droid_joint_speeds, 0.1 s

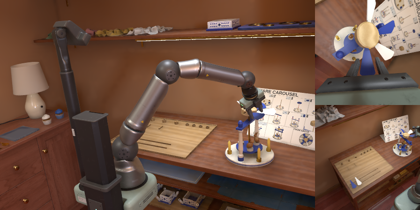R joints 57 29 14 82 15 47 -108, 528 -434 1053, 49 -7 -87, 69 -58 44, 47. Torso joints 469. Camera -850 -786 1594, 79 53 -32, 52 -85 -10

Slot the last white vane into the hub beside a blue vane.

[0.02, -0.14, -0.01, -0.11, -0.01, 0.25, 0.05, 0.57, 0.000]
